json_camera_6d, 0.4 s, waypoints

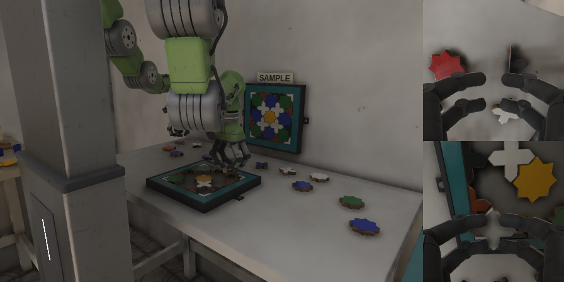R 56 85 877, 2 97 25, -71 -16 68, 12, tips 18 -14 130, 18 14 130, -18 14 130, -18 -14 130. L -150 -21 1331, 1 97 24, 47 -22 86, 17, tips 18 16 131, 18 -17 131, -18 -17 131, -18 16 131. Base. Camera 362, -1 -97 -25
{"right": {"position": [0.056, 0.085, 0.877], "rotation": [-0.699, 0.194, -0.688, -0.715, -0.161, 0.681], "gripper": 0.012, "thumb": [0.018, -0.014, 0.130], "index": [0.018, 0.014, 0.130], "middle": [-0.018, 0.014, 0.130], "ring": [-0.018, -0.014, 0.130]}, "left": {"position": [-0.150, -0.021, 1.331], "rotation": [-0.884, -0.102, 0.456, 0.467, -0.217, 0.857], "gripper": 0.017, "thumb": [0.018, 0.016, 0.131], "index": [0.018, -0.017, 0.131], "middle": [-0.018, -0.017, 0.131], "ring": [-0.018, 0.016, 0.131]}, "base": [0.000, 0.000, 0.000]}

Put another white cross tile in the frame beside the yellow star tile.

{"right": {"position": [0.020, 0.099, 0.884], "rotation": [-0.686, 0.189, -0.703, -0.727, -0.166, 0.666], "gripper": 0.000, "thumb": [0.018, -0.005, 0.125], "index": [0.018, -0.002, 0.121], "middle": [-0.018, -0.002, 0.121], "ring": [-0.018, 0.002, 0.120]}, "left": {"position": [-0.159, -0.004, 1.360], "rotation": [-0.893, -0.101, 0.438, 0.449, -0.231, 0.863], "gripper": 0.017, "thumb": [0.018, 0.016, 0.131], "index": [0.018, -0.017, 0.131], "middle": [-0.018, -0.017, 0.131], "ring": [-0.018, 0.016, 0.131]}, "base": [0.000, 0.000, 0.000]}
